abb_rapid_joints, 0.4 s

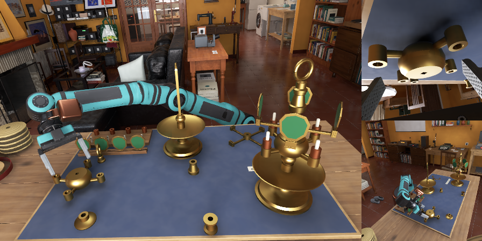R joints 38 52 30 45 101 -89, 954 -508 933, 37 60 -71, -85 52 0, 108. Base. Camera 1446 59 1405, -83 -28 -47, -28 96 -8
MoveAbsJ [38.3,51.7,29.6,45.2,100.7,-88.9], vmax, fine, tool0;
g_MoveTo 107.9;
Set_base [0.0,0.0,0.0];

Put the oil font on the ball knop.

MoveAbsJ [38.1,51.3,31.0,45.1,99.7,-89.4], vmax, fine, tool0;
Set_base [0.1,0.0,0.0];
